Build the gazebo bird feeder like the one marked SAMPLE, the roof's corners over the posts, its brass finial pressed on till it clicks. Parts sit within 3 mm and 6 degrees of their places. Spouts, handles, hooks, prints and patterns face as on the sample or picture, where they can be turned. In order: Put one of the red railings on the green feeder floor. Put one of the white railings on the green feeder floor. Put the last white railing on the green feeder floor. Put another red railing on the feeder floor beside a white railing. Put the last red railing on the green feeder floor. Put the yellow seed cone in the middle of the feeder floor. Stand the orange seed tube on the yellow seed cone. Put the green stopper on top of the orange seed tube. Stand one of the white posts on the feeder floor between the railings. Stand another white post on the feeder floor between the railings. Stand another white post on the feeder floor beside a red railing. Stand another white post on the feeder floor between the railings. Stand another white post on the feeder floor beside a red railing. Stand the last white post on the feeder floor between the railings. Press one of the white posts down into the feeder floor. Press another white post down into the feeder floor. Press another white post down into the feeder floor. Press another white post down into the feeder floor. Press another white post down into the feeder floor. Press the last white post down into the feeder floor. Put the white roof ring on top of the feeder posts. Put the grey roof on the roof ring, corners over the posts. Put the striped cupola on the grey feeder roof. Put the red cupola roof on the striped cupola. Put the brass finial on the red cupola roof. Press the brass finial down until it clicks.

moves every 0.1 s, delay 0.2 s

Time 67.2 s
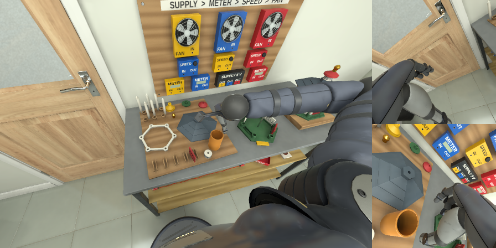C550 R536613346525597504488499599048t515504624i515590626m506543574r490540566l479539560e609550313 L383572282500600500539500408096t515512623i521394624m504394625r487393622l472396602e366549187

R457522471501488493500
R458523471501488493500
R461523473502489494500e433519522
R470520478502491495500
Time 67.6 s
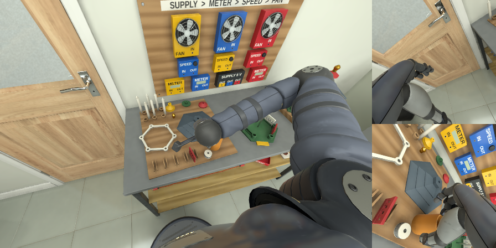C550 R518623334535593511471500596048t515504624i515590626m506543574r490540566l479539560e585554331 L383572282500600500540500408096t515512623i521394624m504394625r487393622l472396602e366549187

R480514486501494497500
R491507493500497499500
hold
R501500500
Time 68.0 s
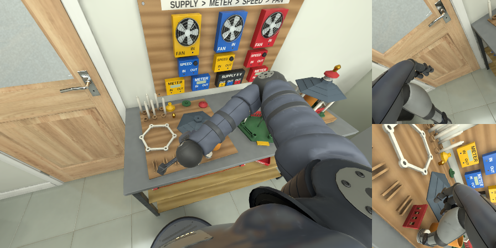C550 R507630326539590517460500592048t515504624i515590626m506543574r490540566l479539560e562561338 L384572282500600500540500408096t515512623i521394624m504394625r487393622l472396602e366549187

hold
R500501500
R500506500
R501511500
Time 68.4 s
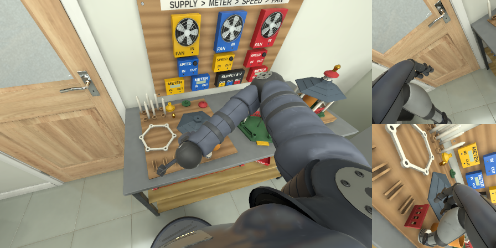C550 R506630326539591517459500591048t515504624i515590626m506543574r490540566l479539560e561561339 L383572282500600500539500408096t515512623i521394624m504394625r487393622l472396602e366549187

R501513500
R500512500t500504500i500497500
R499508500t500505500i500496500
R500504500i500496500
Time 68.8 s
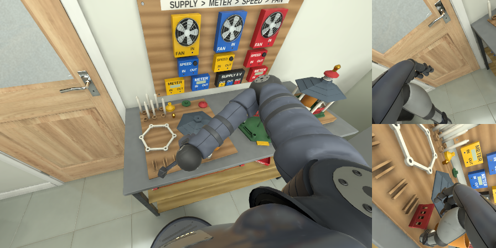C550 R506635326539591517460500591048t515504624i515590626m506543574r490540566l479539560e561564338 L383572282500600500540500408096t515512623i521394624m504394625r487393622l472396602e366549187

Rt500504500i500496500
Rt500504500i500496500
R500500500t500504500i500495500
Rt500504500i500495500
